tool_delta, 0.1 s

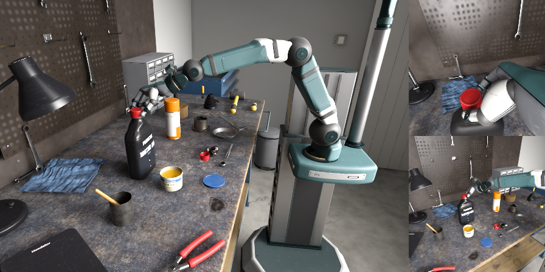R -227 304 863, -46 67 -58, -78 0 63, 24, tips 15 19 124, 15 71 125, 6 44 65. Camera 1400, 0 42 91, 100 0 0

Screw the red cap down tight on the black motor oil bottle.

R501500501500500500485t502505500i501495500m500500500
